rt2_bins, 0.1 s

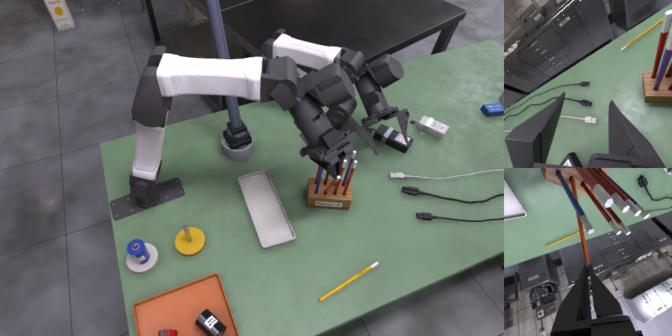R 329 92 1028, 65 27 -71, -11 96 27, 6. L 278 305 969, 86 -1 -51, -37 -70 -61, 75. Camera 669 -258 1620, -57 26 -78, 42 91 -1

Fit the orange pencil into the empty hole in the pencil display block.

0 128 128 126 129 128 127 255 128 128 128 128 128 128 0
